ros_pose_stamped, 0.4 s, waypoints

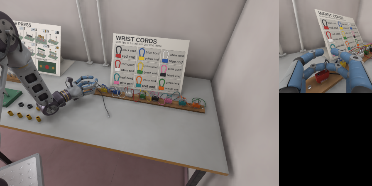R 735 456 73, 95 31 -1, 31 -95 0, 17, tips 19 -11 141, 18 22 144, -18 9 131, -18 -9 131. Camera 601 -259 622, 38 63 -67, 87 -49 3
pose: {position: {x: 0.7347, y: 0.4562, z: 0.0730}, orientation: {x: -0.700, y: -0.113, z: -0.696, w: 0.110}}
gripper: {position: 0.0166}
thumb: {thumb_x: 0.0186, thumb_y: -0.0110, thumb_z: 0.1412}
index: {index_x: 0.0184, index_y: 0.0216, index_z: 0.1444}
middle: {middle_x: -0.0184, middle_y: 0.0092, middle_z: 0.1306}
ring: {ring_x: -0.0184, ring_y: -0.0091, ring_z: 0.1310}

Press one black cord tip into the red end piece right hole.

pose: {position: {x: 0.7346, y: 0.4563, z: 0.0656}, orientation: {x: -0.701, y: -0.113, z: -0.696, w: 0.109}}
gripper: {position: 0.0168}
thumb: {thumb_x: 0.0189, thumb_y: -0.0109, thumb_z: 0.1408}
index: {index_x: 0.0184, index_y: 0.0218, index_z: 0.1445}
middle: {middle_x: -0.0184, middle_y: -0.0205, middle_z: 0.1046}
ring: {ring_x: -0.0184, ring_y: 0.0210, ring_z: 0.1050}
